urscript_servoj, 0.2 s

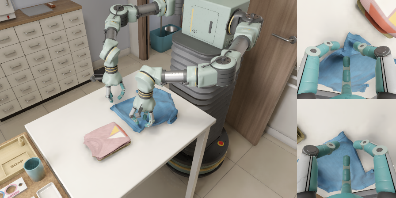R joints 91 20 -106 72 -110 84 -1, 611 -115 906, 7 5 -100, -88 -47 -9, 34, tips 0 -25 146, 22 13 147, -22 13 147. L joints 85 20 -95 71 114 -92 -129, 610 108 905, 7 -5 -100, 88 -47 9, 34, tips 0 25 146, 22 -12 147, -22 -13 147. Torso joints 390. Base. Camera 1070 662 1642, -51 -57 -65, -74 67 0
servoj([1.5844, 0.3537, -1.8440, 1.2517, -1.9243, 1.4598, -0.0164]) # right
rq_move(193) # right
set_thumb([0.000, -0.025, 0.146]) # right
set_index([0.022, 0.013, 0.147]) # right
set_middle([-0.022, 0.013, 0.147]) # right
servoj([1.4853, 0.3570, -1.6545, 1.2470, 1.9818, -1.6112, -2.2554]) # left
rq_move(194) # left
set_thumb([0.000, 0.025, 0.146]) # left
set_index([0.022, -0.012, 0.147]) # left
set_middle([-0.022, -0.013, 0.147]) # left
set_torso([0.390])
set_base([0.000, 0.000, 0.0000])

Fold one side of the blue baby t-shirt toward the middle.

servoj([1.6075, 0.3803, -1.8375, 1.2796, -1.9168, 1.4760, 0.0006]) # right
set_middle([-0.023, 0.013, 0.147]) # right
servoj([1.5267, 0.4274, -1.6679, 1.3599, 2.0180, -1.6289, -2.1395]) # left
